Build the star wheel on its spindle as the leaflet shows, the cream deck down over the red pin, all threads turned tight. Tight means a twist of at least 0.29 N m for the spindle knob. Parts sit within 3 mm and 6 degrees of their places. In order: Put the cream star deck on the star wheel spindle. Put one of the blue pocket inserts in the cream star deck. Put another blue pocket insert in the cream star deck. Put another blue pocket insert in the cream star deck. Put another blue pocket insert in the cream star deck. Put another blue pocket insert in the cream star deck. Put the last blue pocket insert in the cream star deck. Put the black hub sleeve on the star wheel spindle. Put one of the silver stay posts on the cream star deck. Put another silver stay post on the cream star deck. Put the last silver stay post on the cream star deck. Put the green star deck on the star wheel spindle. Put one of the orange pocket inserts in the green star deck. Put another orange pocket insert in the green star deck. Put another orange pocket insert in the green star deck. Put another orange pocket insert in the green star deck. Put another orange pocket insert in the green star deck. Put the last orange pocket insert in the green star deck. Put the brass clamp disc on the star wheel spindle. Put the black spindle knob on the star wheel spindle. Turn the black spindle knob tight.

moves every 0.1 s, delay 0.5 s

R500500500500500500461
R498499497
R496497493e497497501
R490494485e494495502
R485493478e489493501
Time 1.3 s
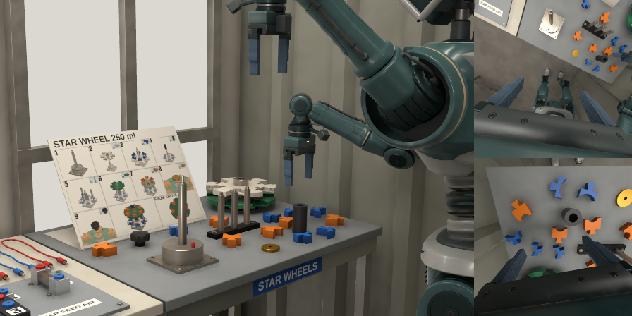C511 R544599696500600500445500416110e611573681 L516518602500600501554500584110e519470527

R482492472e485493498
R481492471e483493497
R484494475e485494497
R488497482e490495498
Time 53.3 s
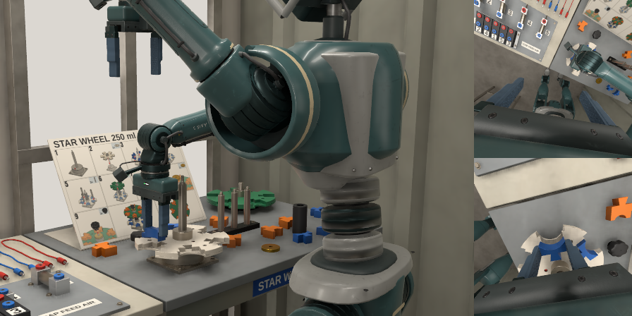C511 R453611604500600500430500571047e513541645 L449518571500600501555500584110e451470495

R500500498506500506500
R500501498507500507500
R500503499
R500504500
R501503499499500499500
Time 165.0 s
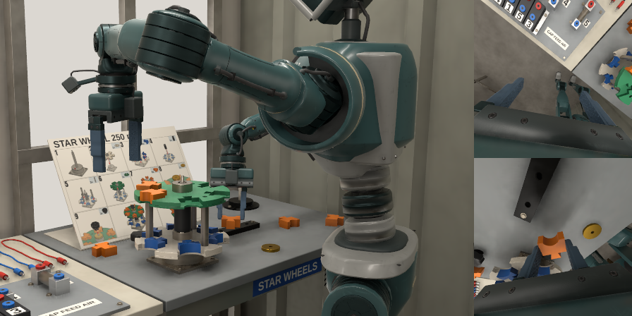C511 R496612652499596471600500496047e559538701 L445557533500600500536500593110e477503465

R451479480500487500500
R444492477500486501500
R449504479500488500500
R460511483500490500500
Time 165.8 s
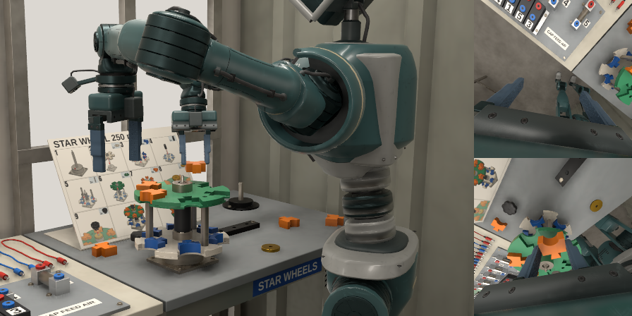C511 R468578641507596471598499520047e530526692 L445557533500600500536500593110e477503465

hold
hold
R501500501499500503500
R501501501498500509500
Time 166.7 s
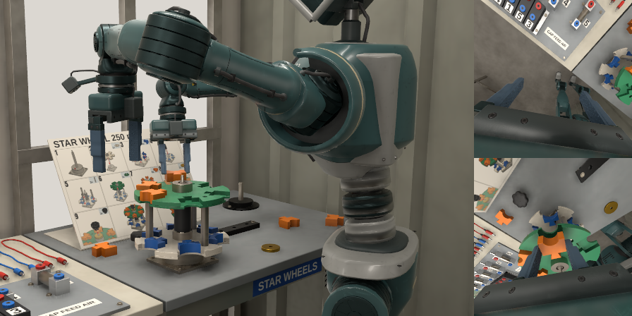C511 R462582638505596471596503526047e526529689 L445557533500600500536500593110e477503465

R500503500502500492500
R499504500502500492500
R499505499501500495500
R499506499
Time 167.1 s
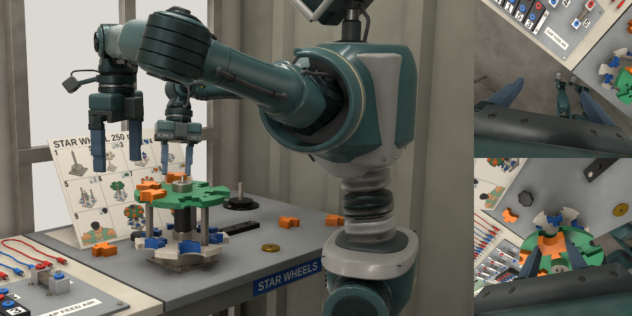C511 R462584639498595470596510526047e528530691 L445557533500600500536500593110e477503465

R500505500
hold
R500501500500500500512
hold
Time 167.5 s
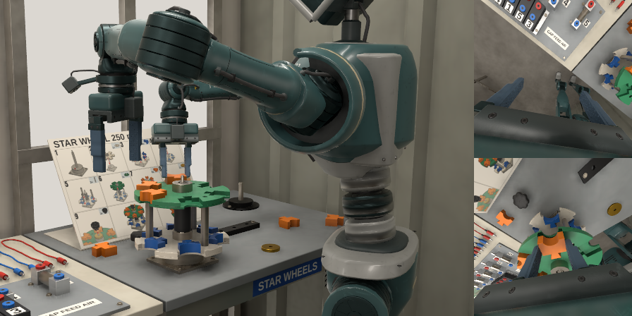C511 R462585638507596472596501526047e524530688 L445557533500600500536500593110e477503465

hold
hold
hold
hold
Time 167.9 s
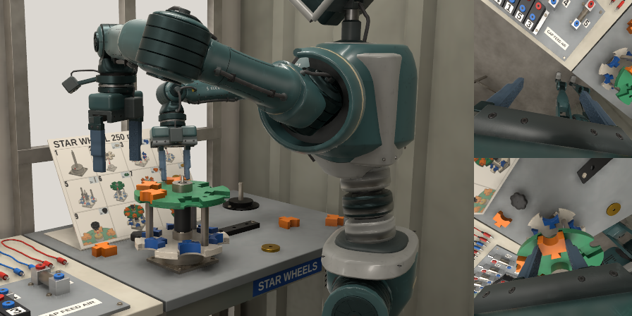C511 R462586638508596472596500526047e524531688 L445557533500600500536500593110e477503465

R500496500
R500491500
R500485500
R500483500
R500485500
R500488500
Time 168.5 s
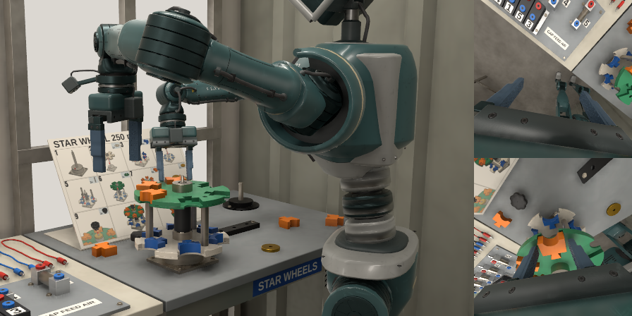C511 R462587638508596472596500526059e524531688 L445557533500600500536500593110e477503465

hold
R500498500
hold
hold
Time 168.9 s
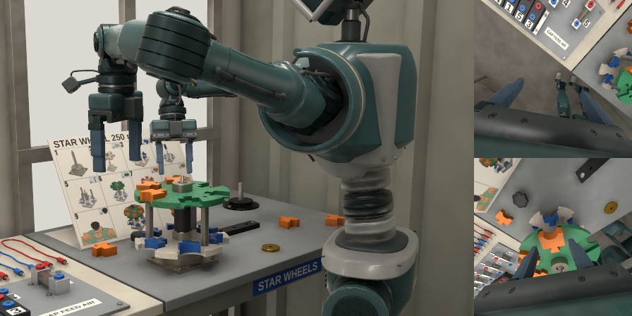C511 R462581638507596472596500526059e524528688 L445557533500600500536500593110e477503465

B500501497
B499503488
B497506475
B496510461
B495513448
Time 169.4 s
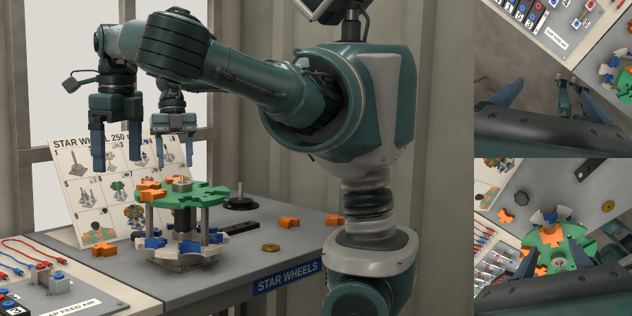C511 R462578638508596472596500526059e524527688 L445557533500600500536500593110e477503465

B494516438
B493517430
B493519425
B493519422
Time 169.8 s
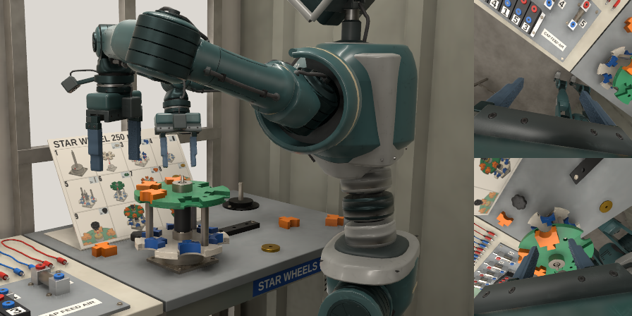C511 R466578642506596471598500520059e532527687 L443557539500600500542500591110e471503468

B493520422
B493519425
B493518429
B494516436
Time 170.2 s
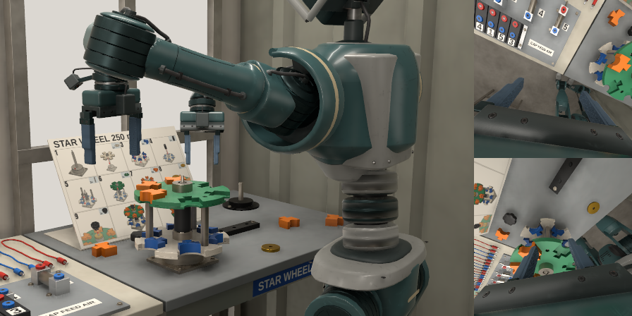C511 R482578652500596471600500501059e555527683 L440557555500600500559500581110e453503481

B495514445
B496511457
B497507470
B498504484
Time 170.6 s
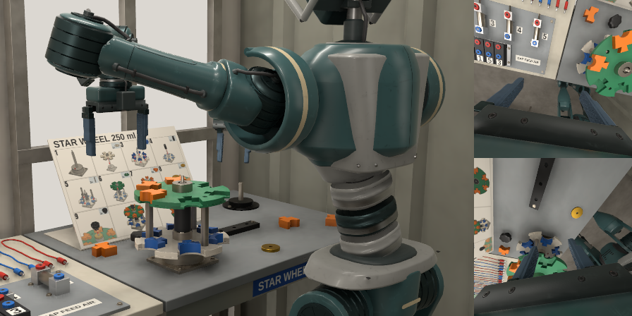C511 R502578658493596471598500479059e580527673 L439557573500600500575500566110e436503498

hold
hold
hold
hold
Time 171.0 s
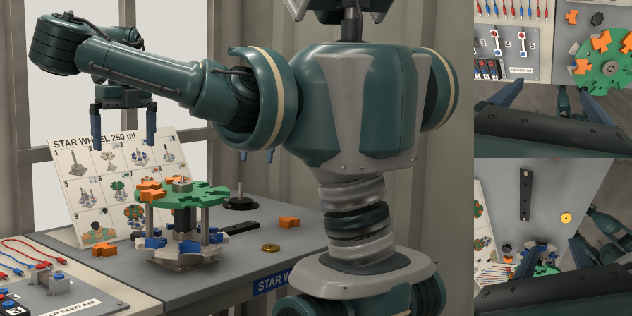C511 R514578660490596472594500466059e594527665 L440557584500600500583500555110e427503510

hold
R504505505501495500500
R509511512503489499500
R517522524506480499500
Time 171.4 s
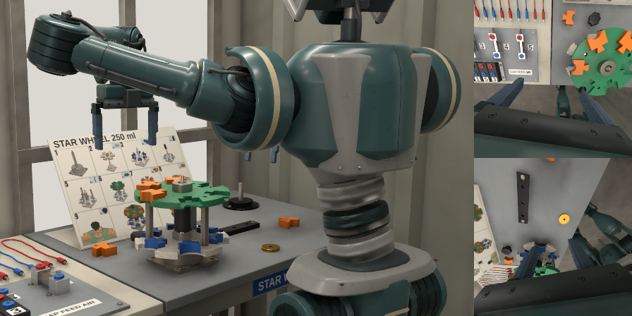C511 R515578660490596472594500465059e594527664 L441557585500600500584500555110e427503511

R523531533508471499500
R527539540510465499500
R528543543511462501500
R528546544511462502500
R526547542510464503500
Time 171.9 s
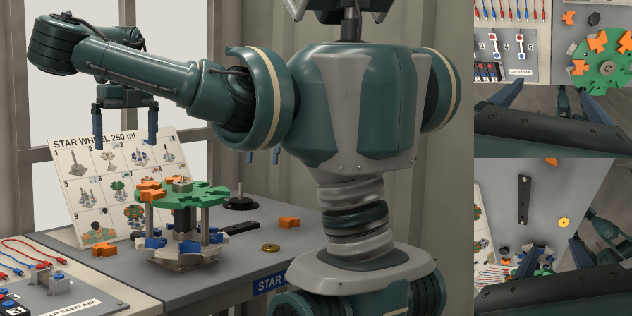C511 R517581664493596474597500475059e595529664 L441557585500600500584500555110e427503511

R521544535508469504500
R516539527507476504500
R509528516504485503500
R504517508502492502500
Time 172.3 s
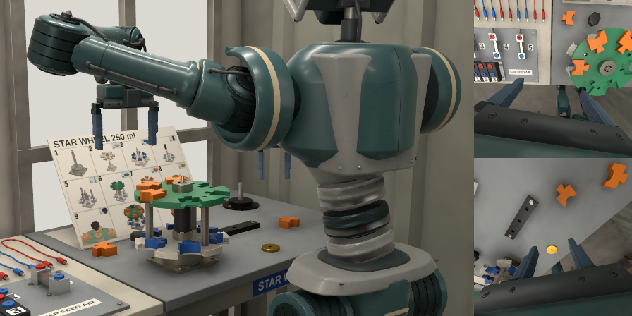C511 R529598680503599487597501525059e598534664 L441557585500600500584500555110e427503511

R501508503
hold
hold
hold
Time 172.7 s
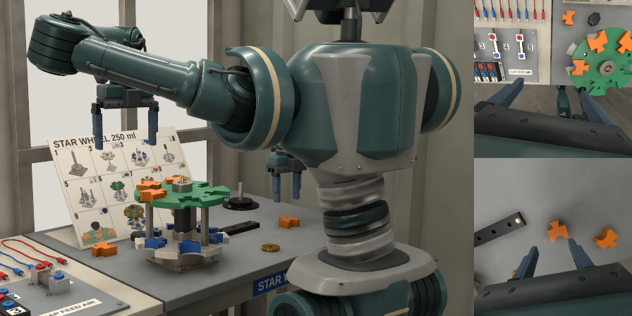C511 R537616694501600499579500561059e601540663 L441557585500600500584500555110e427503511

hold
hold
R499499499
hold
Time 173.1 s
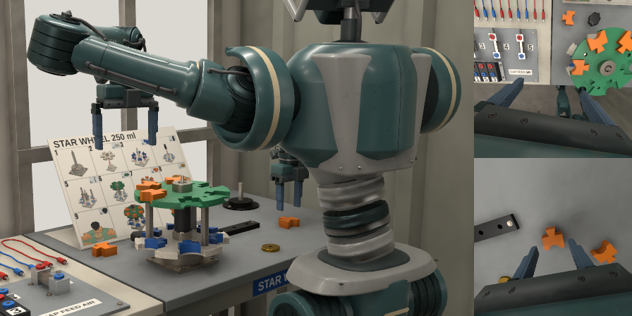C511 R538619695500600500576501565059e601541662 L441557585500600500584500555110e427503511

R499500500
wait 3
R500505500
R500511499500501500500
R501518499
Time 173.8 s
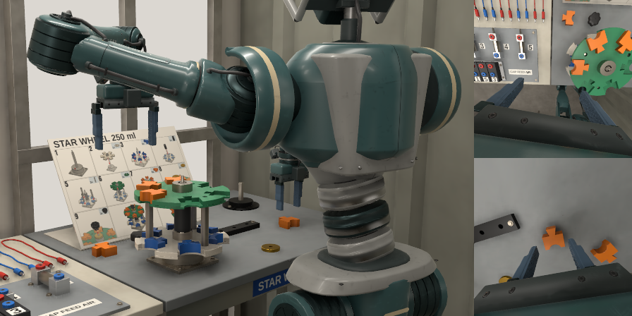C511 R537618695500600500576501565059e601541662 L441557585500600500584500555110e427503511

R501522500
R501519500
R500513500
R500505500
hold
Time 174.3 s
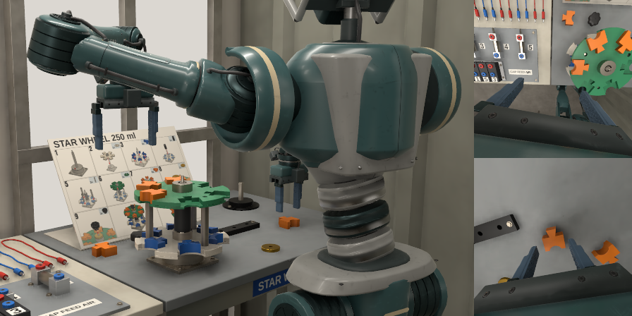C511 R537621695499600500577501564059e600542662 L441557585500600500584500555110e427503511

hold
R500500500500501500477
hold
hold
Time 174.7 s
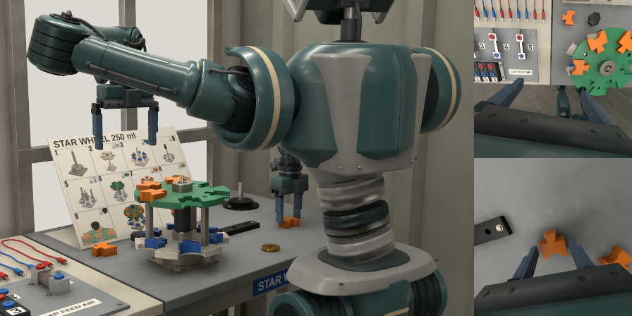C511 R538628695500600500577501564059e599546661 L441557585500600500584500555110e427503511

hold
hold
hold
R499494499
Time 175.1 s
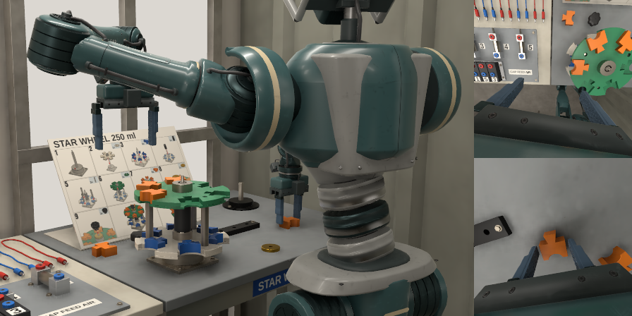C511 R538628695500600500577500563049e599546661 L441557585500600500584500555110e427503511

R498488496500499500500
R493478489501497500500
R488470479500495499500
R481463469500493500500e500481504
R476461461500492500500e495480504
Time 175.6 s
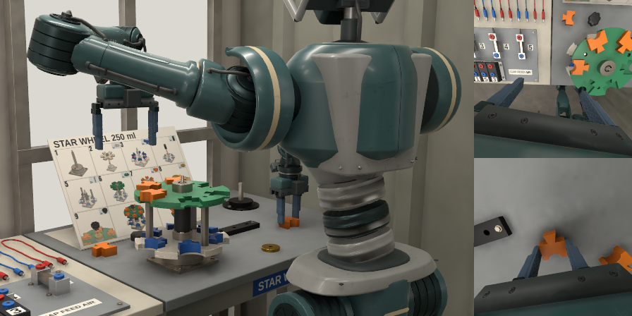C511 R538628695500600500577500563047e599546661 L441557585500600500584500555110e427503511

R473461456500490500500
R472462454499490499500
R472463454499490500500
R472464453500490500500
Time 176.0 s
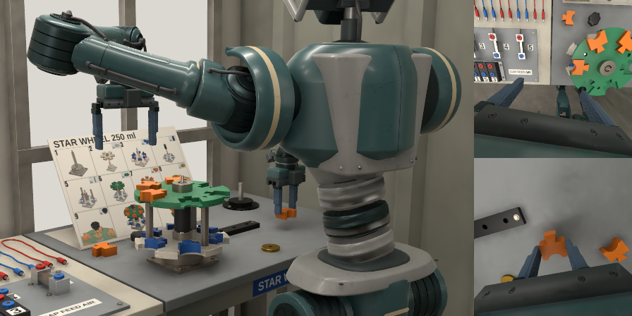C511 R533616687500600500573500568047e600540663 L441557585500600500584500555110e427503511

R472465453500490500500
R471465453499490500500
R471466452499489500500
R471469452500489500500
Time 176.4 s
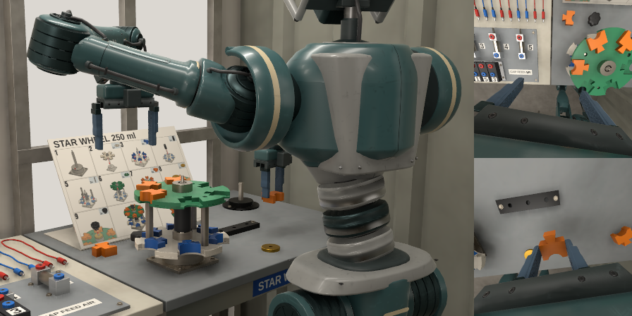C511 R521600668500600500563500578047e595533664 L441557585500600500584500555110e427503511

R470475450500489500500
R468482449500489500500e455488486
R468492448500489500500e455492483
R469500450500489500500
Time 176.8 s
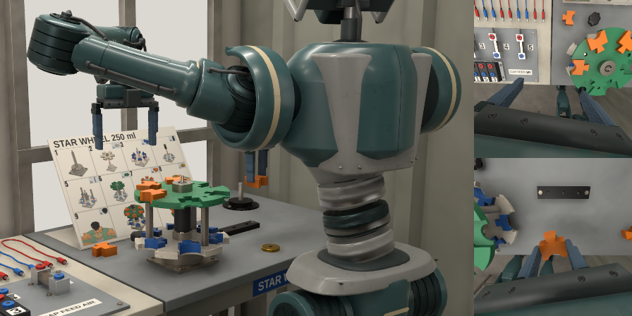C511 R509586648500600500551500586047e583528663 L441557585500600500584500555110e427503511

R475508457499491500500
R481512468499493500500
R489512482
R495510492500498501500
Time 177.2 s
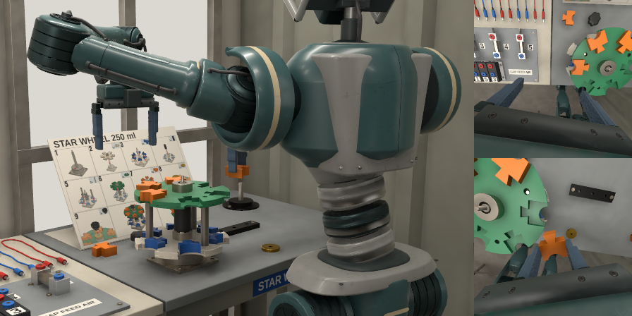C511 R498578630500600501538500593047e569524659 L441557585500600500584500555110e427503511

R498506498
hold
hold
hold
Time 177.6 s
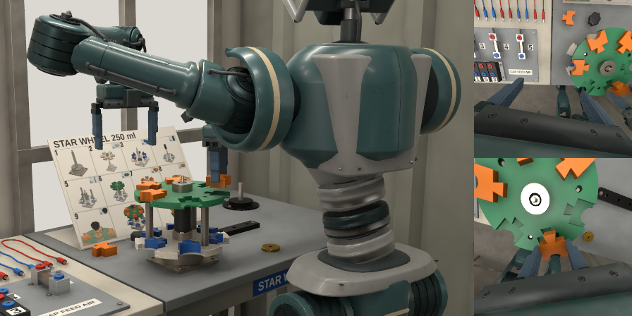C511 R488582613501600500526500597047e552525650 L441557585500600500584500555110e427503511

hold
hold
R501500500
hold
hold
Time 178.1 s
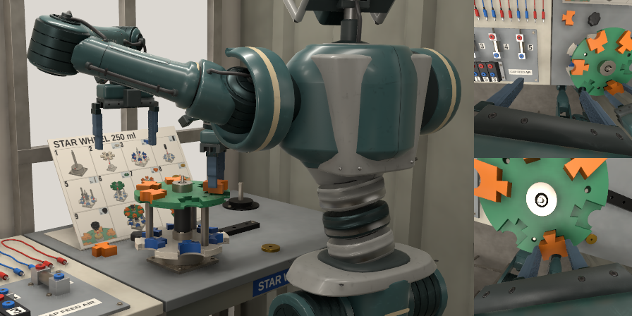C511 R488583612500600500525500597047e552526650 L441557585500600500584500555110e427503511

hold
R500500501503500499500
R500500501509500497500
R500501500510500497500
R500503500
R500504500
R500503499499500501500
R500502499496500501500
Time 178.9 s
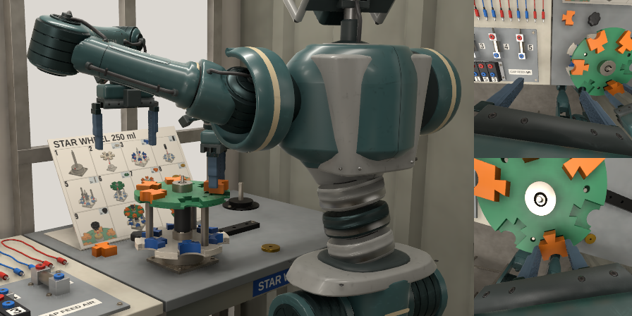C511 R488583613502600505525494597047e550524649 L441557585500600500584500555110e427503511

R500503500492500502500
R500504502491500502500
R500505501
R500505501
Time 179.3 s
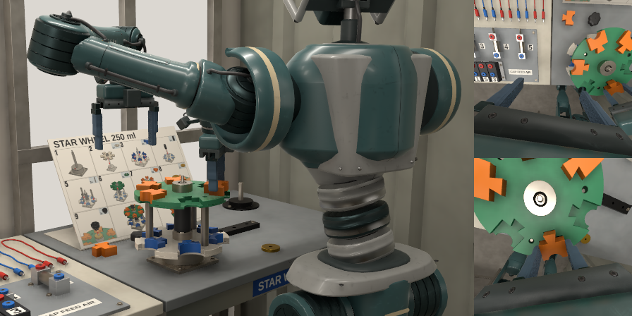C511 R488585612502599510525490596047e549524648 L441557585500600500584500555110e427503511

R500504500
hold
R500501500500500500512
hold
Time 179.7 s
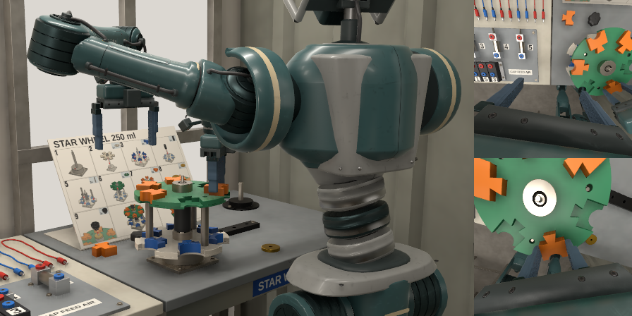C511 R488586613500600500525500597047e552527650 L441557585500600500584500555110e427503511

R500501500
hold
hold
hold
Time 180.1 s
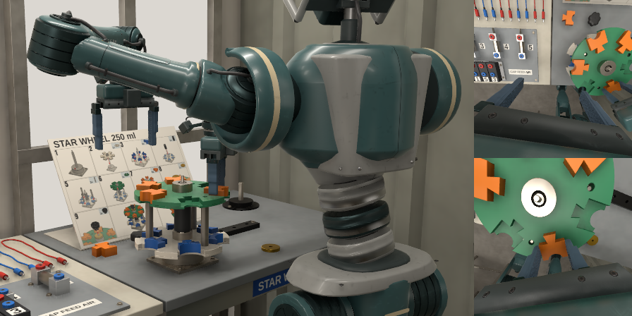C511 R488587613500600500525500597049e552528650 L441557585500600500584500555110e427503511

R501494501
R503488503
R510483511
R518482520
R530487532
R538495541
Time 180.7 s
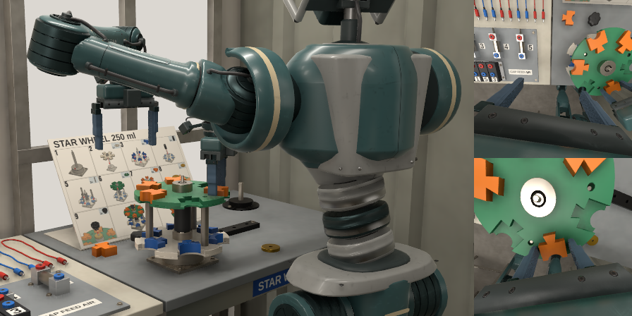C511 R488587613500600500525500597059e552527650 L441557585500600500584500555110e427503511

R543505546
R544512547
R544516547
R544518547
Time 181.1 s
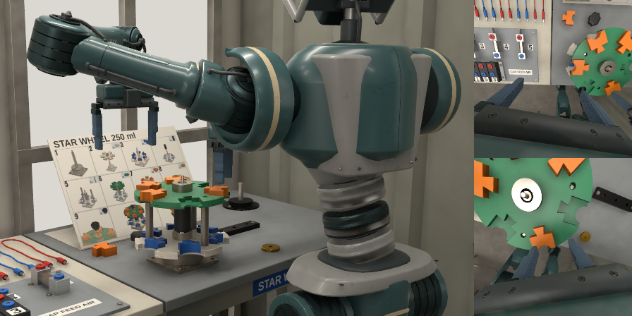C511 R495580620500600500525500597059e561524656 L441557585500600500584500555110e427503511

R545520548
R544520547
R544521547
R543521547e542502494
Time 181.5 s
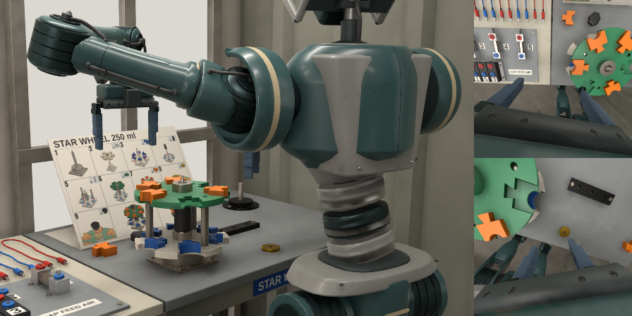C511 R513584640500600500525500597059e584526663 L441557585500600500584500555110e427504511

R544522547
R543522547
R543524546
R543524546
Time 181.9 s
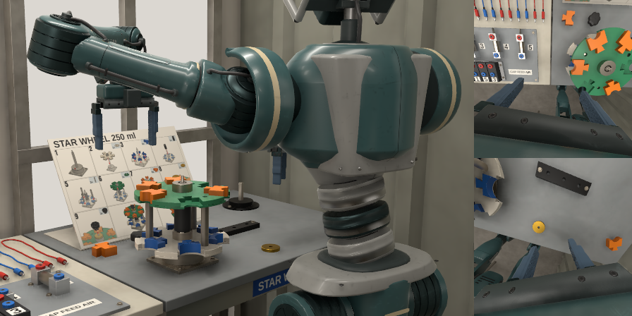C511 R532592660500600500525500597059e606530663 L441557585500600500584500555110e427504511

R542525546
R540525544
R534525537
R527524528
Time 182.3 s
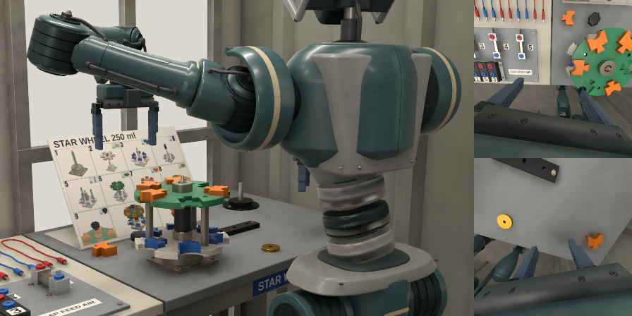C511 R550602679500600500525500597059e620532660 L441557585500600500584500555110e427503511

R516519517
R508513509
R502507503
hold
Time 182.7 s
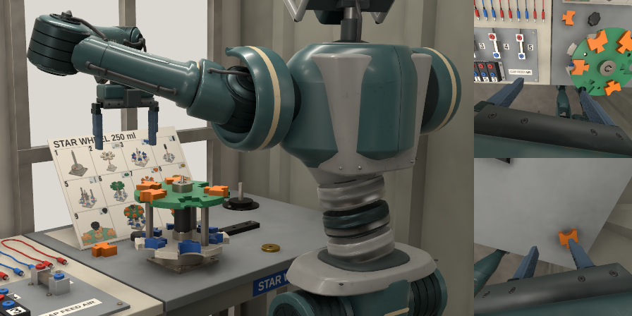C511 R567612697500600500525500597059e626535658 L441557585500600500584500555110e427503511

hold
hold
hold
R499505500
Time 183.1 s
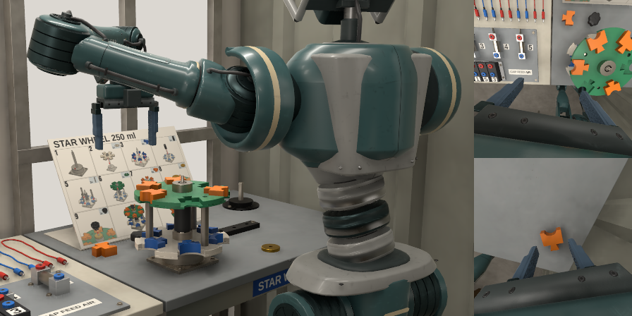C511 R571618702500600500525500597059e625538657 L441557585500600500584500555110e427503511

R499511500500501500500
R500518499
R500521499
R500519499
R499512500
R500506500
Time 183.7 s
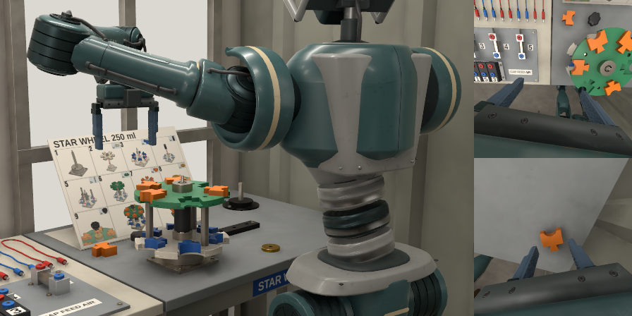C511 R571620702500600500525500597059e625538658 L441557585500600500584500555110e427503511

hold
hold
R500500500500500500477
hold
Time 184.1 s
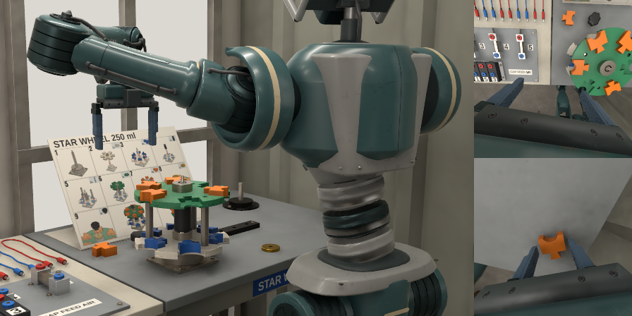C511 R571627702500600500526500597059e623541658 L441557585500600500584500555110e427503511

hold
hold
hold
hold
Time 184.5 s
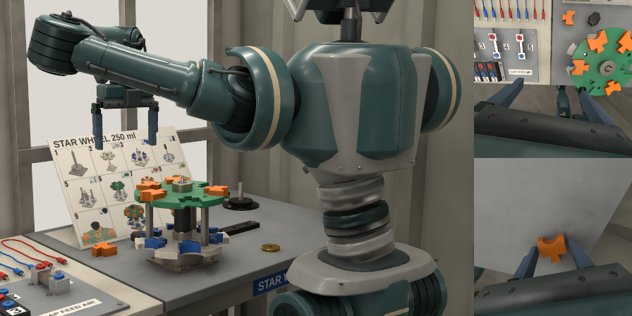C511 R571628702500600500526500597058e622542658 L441557585500600500584500555110e427503511

R498494499500501500500e500495501
R496488497500503500500e502491501
R488479491500508500500
R480474484500514500500
R468469476500521500500
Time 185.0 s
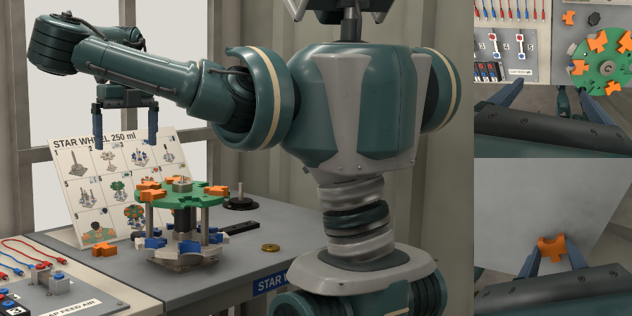C511 R571628702500600500526500597047e622542658 L441557585500600500584500555110e427503511

R461468469499527500500
R455468466499529500500
R454469465500531500500
R454470464500532500500
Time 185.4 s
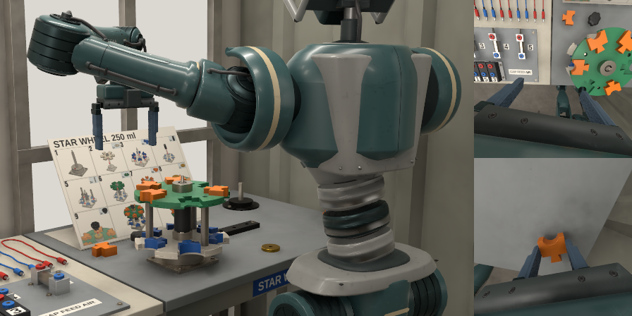C511 R566621698500600500537499593047e623538658 L441557585500600500584500555110e427503511

R454471464500532500500e470491508
R454472464499532500500e465489508
R453472465500532501500e463491506
R453473464500532500500e458492504
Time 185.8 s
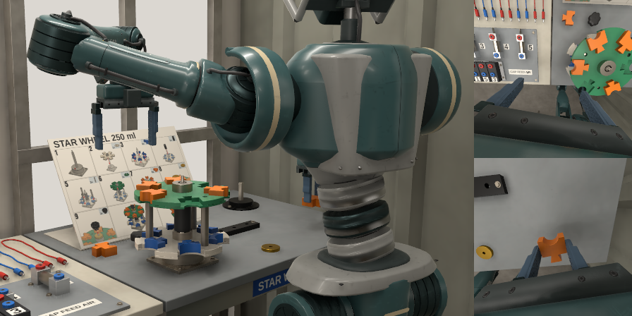C511 R549608685500600500570500571047e617535661 L441557585500600500584500555110e427503511

R453473464500532500500
R453474463499533500500
R452475463500533501500
R452477463500533501500
